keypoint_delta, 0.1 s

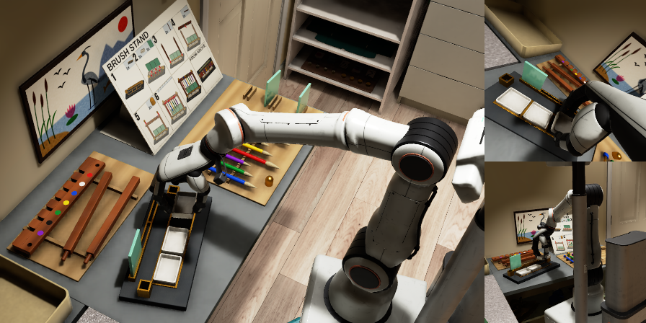R -69 1162 936, 8 100 -6, -98 9 16, 48, tips 21 34 176, 34 102 178, 9 104 177, -14 61 79, -31 60 72. Base. Camera 2159, 5 73 69, 100 -7 0

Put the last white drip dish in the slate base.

R496517497485500499514497492t504529492i498483496m499486496r500500500l501500500 B500500500
